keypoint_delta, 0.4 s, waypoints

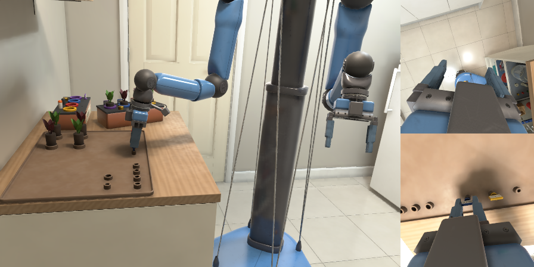R -209 442 1139, -17 99 -4, -20 0 98, 26. L 420 318 873, -9 93 -36, -97 1 25, 94. Base. Camera 495, 2 33 94, 100 -5 0

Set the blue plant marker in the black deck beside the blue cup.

R487464518498501504500501496 L500500500 B500500500
